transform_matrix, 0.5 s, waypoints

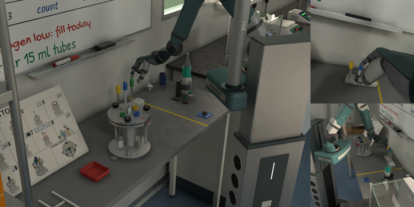R 372 437 216, -10 50 -86, 94 33 9, 21, tips 16 22 124, 15 72 126, 7 44 75. Base. Camera -1306 891 956, 85 -28 -45, -30 -95 2
matrix: -0.328 0.940 -0.097 0.372 0.799 0.331 0.502 0.437 0.504 0.087 -0.859 0.216; gripper: 0.021; thumb: 0.016 0.022 0.124; index: 0.015 0.072 0.126; middle: 0.007 0.044 0.075
base: 0.000 0.000 0.000

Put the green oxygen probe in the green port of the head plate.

matrix: 0.001 1.000 0.007 0.468 0.708 -0.006 0.706 0.427 0.706 0.004 -0.708 0.189; index: 0.015 0.071 0.126; middle: 0.006 0.044 0.075
